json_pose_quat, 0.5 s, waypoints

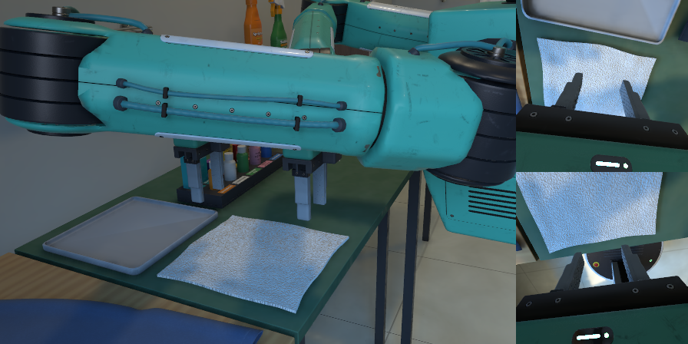R 323 128 863, 0 0 -100, 9 -100 0, 56. L 523 147 862, 1 0 -100, 9 -100 0, 56. Base. Camera -13 761 1173, 54 -78 -33, -83 -55 -6
{"right": {"position": [0.323, 0.128, 0.863], "rotation": [0.001, 0.999, 0.046, 0.001], "gripper": 0.056}, "left": {"position": [0.523, 0.147, 0.862], "rotation": [0.001, 0.999, 0.047, 0.003], "gripper": 0.056}, "base": [0.000, 0.000, 0.000]}

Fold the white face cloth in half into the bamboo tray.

{"right": {"position": [0.329, 0.141, 0.767]}, "left": {"position": [0.526, 0.156, 0.766], "rotation": [0.001, 0.999, 0.047, 0.001]}}
